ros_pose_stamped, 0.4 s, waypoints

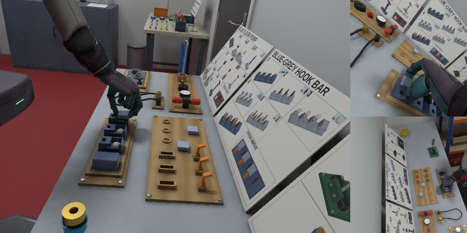R 369 244 51, 1 0 -100, 97 25 1, 27, tips 14 23 124, 23 65 125, 6 65 125, -10 43 56, -22 42 51. Camera 626 -427 424, -14 87 -47, 97 21 10
pose: {position: {x: 0.3692, y: 0.2438, z: 0.0514}, orientation: {x: 0.612, y: 0.791, z: 0.004, w: 0.002}}
gripper: {position: 0.0266}
thumb: {thumb_x: 0.0138, thumb_y: 0.0233, thumb_z: 0.1239}
index: {index_x: 0.0231, index_y: 0.0649, index_z: 0.1249}
middle: {middle_x: 0.0060, middle_y: 0.0647, middle_z: 0.1250}
ring: {ring_x: -0.0099, ring_y: 0.0430, ring_z: 0.0559}
little: {little_x: -0.0220, little_y: 0.0416, little_z: 0.0505}

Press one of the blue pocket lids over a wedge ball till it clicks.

pose: {position: {x: 0.3695, y: 0.2441, z: 0.0559}, orientation: {x: 0.611, y: 0.791, z: 0.002, w: 0.002}}
gripper: {position: 0.0338}
thumb: {thumb_x: 0.0140, thumb_y: 0.0183, thumb_z: 0.1240}
index: {index_x: 0.0232, index_y: 0.0695, index_z: 0.1250}
middle: {middle_x: 0.0062, middle_y: 0.0694, middle_z: 0.1252}
ring: {ring_x: -0.0100, ring_y: 0.0432, ring_z: 0.0558}
little: {little_x: -0.0215, little_y: 0.0416, little_z: 0.0509}
